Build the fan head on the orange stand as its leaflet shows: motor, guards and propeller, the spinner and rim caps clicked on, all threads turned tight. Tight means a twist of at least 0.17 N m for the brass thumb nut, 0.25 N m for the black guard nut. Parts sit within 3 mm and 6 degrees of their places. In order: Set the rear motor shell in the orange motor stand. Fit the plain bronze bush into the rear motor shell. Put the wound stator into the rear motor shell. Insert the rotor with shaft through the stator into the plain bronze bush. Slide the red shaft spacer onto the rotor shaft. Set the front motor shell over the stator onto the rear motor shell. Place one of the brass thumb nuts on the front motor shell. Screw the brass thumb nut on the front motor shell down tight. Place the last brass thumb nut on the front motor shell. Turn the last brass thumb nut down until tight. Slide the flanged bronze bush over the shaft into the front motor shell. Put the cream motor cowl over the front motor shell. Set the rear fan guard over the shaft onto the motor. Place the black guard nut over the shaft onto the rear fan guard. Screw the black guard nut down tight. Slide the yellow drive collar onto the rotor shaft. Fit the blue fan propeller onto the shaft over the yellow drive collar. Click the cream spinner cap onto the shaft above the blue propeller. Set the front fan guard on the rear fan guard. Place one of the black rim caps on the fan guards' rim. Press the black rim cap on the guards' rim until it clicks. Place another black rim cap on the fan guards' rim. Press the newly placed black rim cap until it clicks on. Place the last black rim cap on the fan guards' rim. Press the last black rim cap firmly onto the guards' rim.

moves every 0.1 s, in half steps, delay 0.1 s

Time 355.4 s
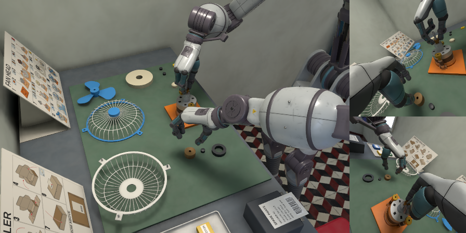C543 R505670483497600498440497420004t521542653i524576654m509555579e560659604 L508682428481598508589521459044t521474653i534410654m509410654e622588347

R500502500
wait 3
R502500501
hold
R501502503
R499502502
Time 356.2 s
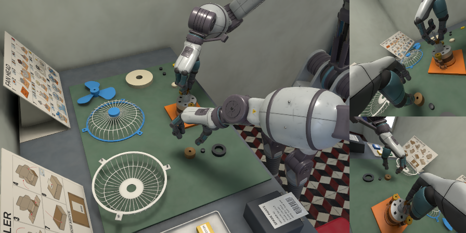C543 R506671483497600498440496420004t521542653i524576654m509555579e561659604 L508682428481598508589521459044t521474653i534410654m509410654e622588347

R497500501
hold
R498500499
R499500497
hold
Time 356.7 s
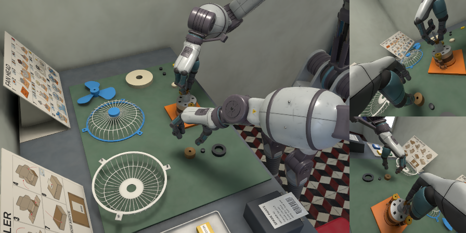C543 R505671483497600498440497420003t521542653i524576654m509555579e561659604 L508682428481598508589521459044t521474653i534410654m509410654e622588347

R501500498
R503500499
hold
R502500501
R501502503
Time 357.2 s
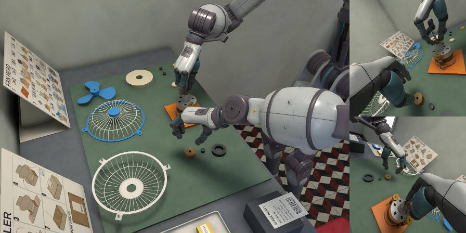C543 R506671482497600498440496420004t521542653i524576654m509555579e561660604 L508682428481598508589521459044t521474653i534410654m509410654e622588347

R499502502
hold
hold
R500502500
hold
R500502500
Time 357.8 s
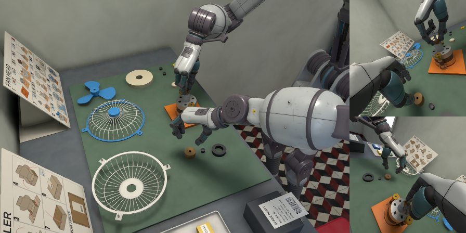C543 R505671483497600498440497420004t521542653i524576654m509555579e561659604 L508683428481598508589521459044t521474653i534410654m509410654e622588347

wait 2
Rt501506499i501495499
Rt501500500i500499500
Rt500499500i500501500
hold
Rt500499500i500501500
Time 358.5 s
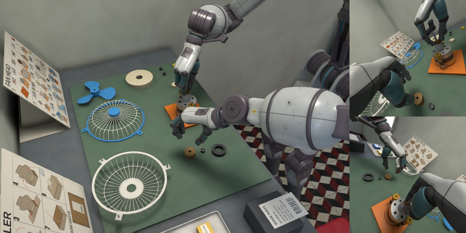C543 R505671483497600498440497420006t521540653i524578654m509555579e561660604 L508683428481598508589521459044t521474653i534410654m509410654e622588347

Ri500501500
Rt500496500i499504500
Rt500497500
Rt500495500m500499505
Rm500498509
